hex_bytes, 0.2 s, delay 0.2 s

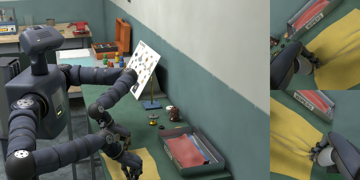R -31 824 1130, -2 100 4, 98 1 20, 0, tips 15 36 125, 24 47 125, 6 51 126, -10 43 56, -22 41 51. L -74 824 1326, 0 100 -4, -98 -1 -19, 0, tips 15 -42 124, 24 -46 124, 6 -50 126, -10 -43 56, -22 -42 51. Base. Camera 843, -1 37 93, 100 2 0

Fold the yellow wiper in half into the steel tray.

8037FE7E5800800800FFF8008008008008008008008008008008008008008008007FB8017E6800800800FFF800800800800800800800800800800800800800800800800800800
